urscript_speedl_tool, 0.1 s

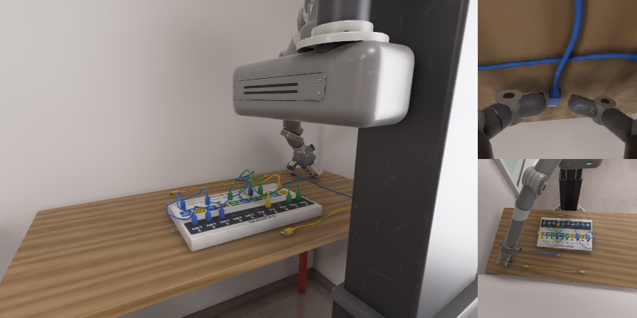R 362 386 1261, 47 82 32, -42 -11 90, 22, tips 0 -24 158, 30 125 157, 0 21 160, -30 124 157. Base. Camera 404, 0 23 97, 100 1 0

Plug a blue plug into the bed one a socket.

speedl(in_tool([0.017, -0.005, 0.025, 0.00, 0.00, 0.00]), a=5)
rq_move(218)
set_thumb([0.000, 0.000, 0.000])
set_index([0.000, 0.000, 0.000])
set_middle([0.000, 0.000, 0.000])
set_ring([0.000, 0.000, 0.000])
set_base([0.000, 0.000, 0.00])
